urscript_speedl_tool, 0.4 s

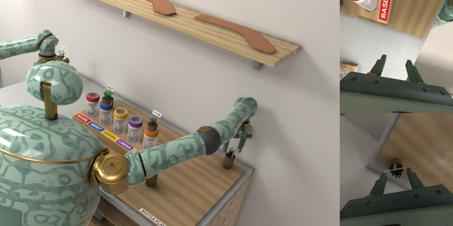R 389 824 1109, 0 100 -1, -98 0 -18, 55. L -425 748 1304, 0 100 0, -56 0 -83, 54. Base. Camera 929, 8 52 85, 99 -15 0

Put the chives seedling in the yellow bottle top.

speedl(in_tool([0.000, 0.002, 0.078, 0.00, 0.00, 0.00]), a=5) # right
rq_move(128) # right
speedl(in_tool([0.000, 0.000, 0.000, 0.00, 0.00, 0.00]), a=5) # left
rq_move(129) # left
set_base([0.000, 0.000, 0.000])
